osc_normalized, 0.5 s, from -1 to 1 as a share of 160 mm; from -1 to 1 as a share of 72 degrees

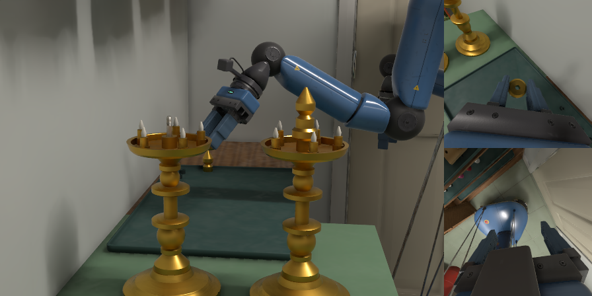R 272 -215 843, 0 0 -100, 0 -100 0, 94. L 460 517 965, 31 63 -71, 90 -44 0, 37. Base. Camera -180 1589 1230, 48 -85 -22, -87 -49 0

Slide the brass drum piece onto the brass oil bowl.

[0.000, 0.000, 0.000, 0.000, 0.000, 0.000, -1.00, -0.296, 0.700, 0.434, 0.001, 0.001, 0.184, 0.46, 0.000, 0.000, 0.000]
